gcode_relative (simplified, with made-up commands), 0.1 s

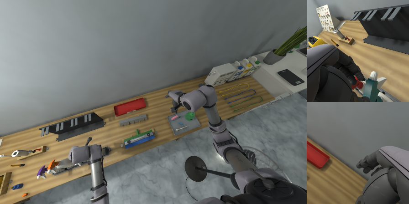R 461 -236 475, 0 0 -100, 100 0 0, 96, tips 15 -12 123, 26 105 124, 5 106 125, -16 106 122, -40 102 103. L 430 401 262, 1 -1 -100, -46 -89 1, 31, tips 15 -24 125, 23 -70 125, 5 -70 125, -11 -40 66, -27 -38 59. Base. Camera 221 -23 1040, 45 -17 -88, -35 -94 0

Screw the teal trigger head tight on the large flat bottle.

T2 G91 G1 X-0.6 Y0.5 Z0.0 A-0.1 B0.0 C8.1 S30.7
